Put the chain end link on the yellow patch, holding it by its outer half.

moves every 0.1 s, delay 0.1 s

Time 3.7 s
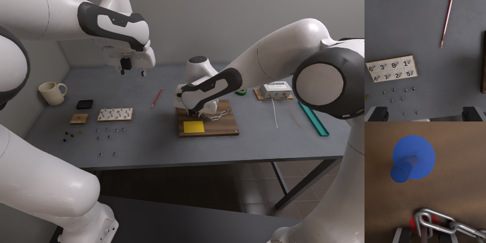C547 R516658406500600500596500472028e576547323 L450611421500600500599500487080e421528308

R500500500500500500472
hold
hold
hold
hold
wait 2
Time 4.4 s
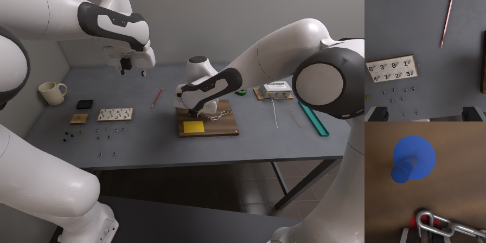C547 R516658406500600500596500472014e577547323 L450611421500600500599500487080e421528308

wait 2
R500494500
R500487500
R500477501
R500472501
R500476500
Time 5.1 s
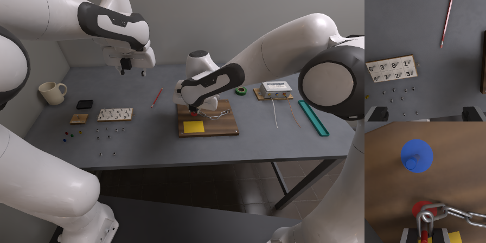C547 R516651406500600500596500472014e577545321 L450611421500600500599500487080e421528308

R499485499
R499493500
hold
hold
hold
hold
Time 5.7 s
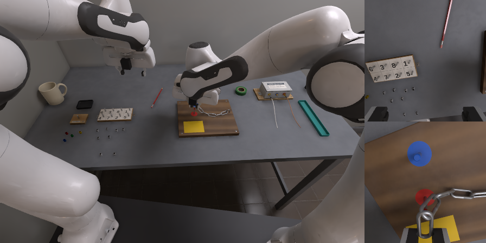C547 R516645406500600500596500472014e578543318 L450611421500600500599500487080e421528308

hold
R502500497500502500500
R503500493500504500500
R503501486500508500500
R502502479500512500500
R499504474500514499500
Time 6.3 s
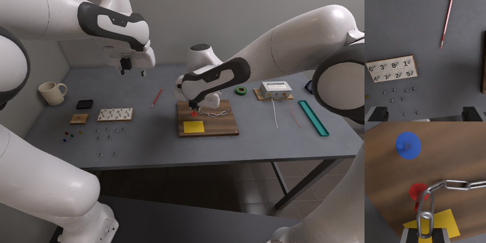C547 R517645401500600500593500463014e579541315 L450611421500600500599500487080e421528308

R496506472500515499500
R494508472500516500500
R493510474499516500500
R491515482499515500500
R490519491499513500500
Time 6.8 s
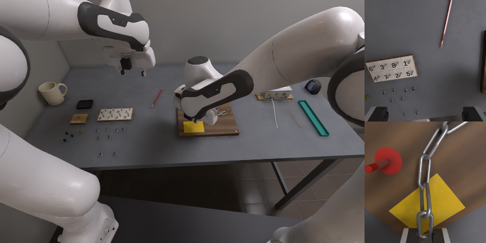C547 R513651386500600500575500434014e577538309 L450611421500600500599500487080e421528308

R492517497500508500500
R494512499500504500500
R496509499500502500500
R498507499
R500504499
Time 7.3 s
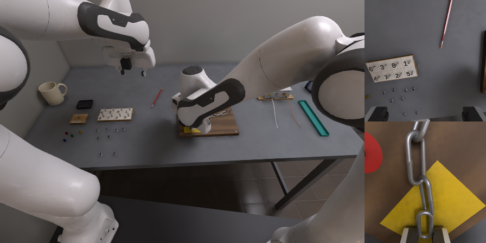C547 R510657385500600500569499428014e575540312 L450611421500600500599500487080e421528308

hold
R500500500
hold
R500500500501501500519
hold
R500500500500500500500
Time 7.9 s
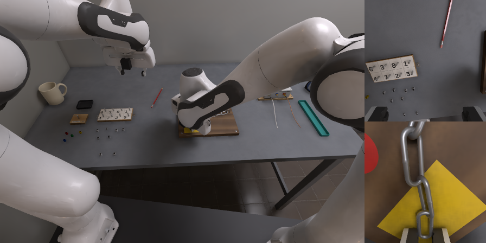C547 R510658385500600500568500427014e575540312 L450611421500600500599500487080e421528308

hold
R500500500
hold
R500499500
R500493500
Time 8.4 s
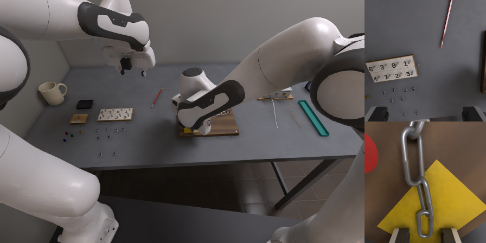C547 R510658385500600500568500427033e575540312 L450611421500600500599500487080e421528308

R500485500
R500472500
R500462500
R499456500
R500458500
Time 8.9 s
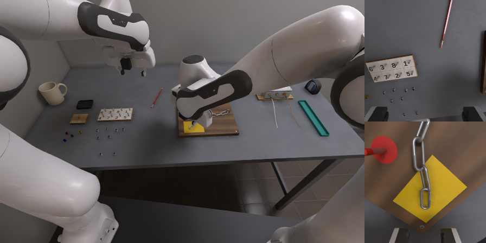C547 R510644385500600500569500427033e577537306 L450611421500600500599500487080e421528308

R500468501
R500481500
R500492500
hold
hold
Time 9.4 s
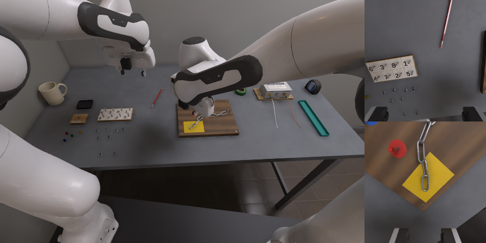C547 R510631385500600500568500427033e580534300 L450611421500600500599500487080e421528308

hold
hold
hold
hold
hold
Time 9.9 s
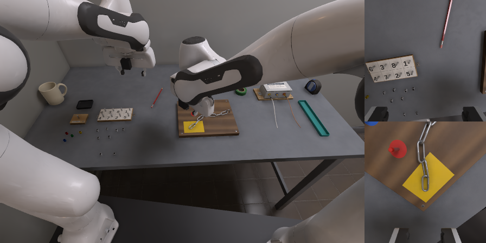C547 R510632385500600500568500427033e580534300 L450611421500600500599500487080e421528308

hold
hold
hold
hold
hold
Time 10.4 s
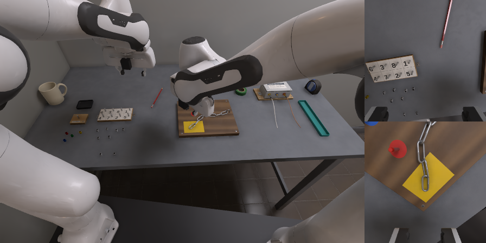C547 R510632385500600500568500427033e580534300 L450611421500600500599500487080e421528308

done
